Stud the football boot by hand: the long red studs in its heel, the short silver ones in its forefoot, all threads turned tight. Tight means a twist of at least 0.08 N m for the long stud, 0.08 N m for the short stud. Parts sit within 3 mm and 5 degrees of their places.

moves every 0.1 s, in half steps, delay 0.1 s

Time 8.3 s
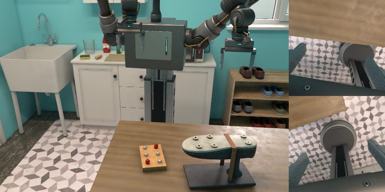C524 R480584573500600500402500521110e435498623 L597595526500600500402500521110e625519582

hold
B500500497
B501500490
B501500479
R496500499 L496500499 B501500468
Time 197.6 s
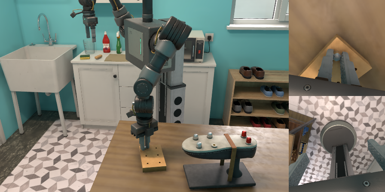C524 R420584629500600500456500590110e431498696 L497674492500600500581500559015e527550503

L500476500500452500500
L499460502500426500500
L501444502500410500500
L504416499500408500500e538450527
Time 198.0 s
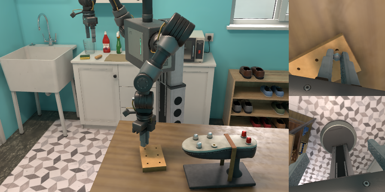C524 R420584629500600500456500590110e431498696 L497668492500600500550500587015e530547504

L508392494500412500500e541432539
L524386482501416498500e550432545
L546398469502418499500e556446545
L567418453502416501500
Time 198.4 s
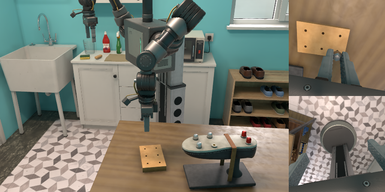C524 R420584630500600500456500590110e431498696 L501646489500600500488500599015e540535511

L584440439500418500500
L594456431501418498500
L594462431501418498500
L594464431501418498500
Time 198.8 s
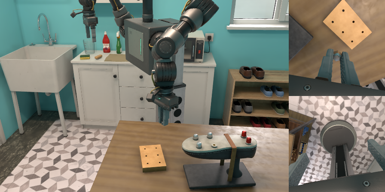C524 R420584629500600500456500590110e431498696 L516635478499600500438499579015e553531518

L594464433501420498500e520506504
L596464432501418498500e511508499
L594464431498418499500e505514491
L594466431498418499500
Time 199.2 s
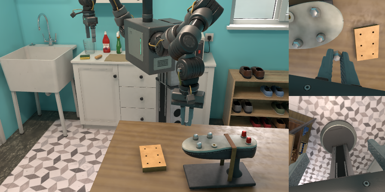C524 R420584629500600500456500590110e431498696 L539626461499600501402499521015e558533519

L594470433501420498500
L578494443501430498500
L556522458499444498500
L532538476499458498500
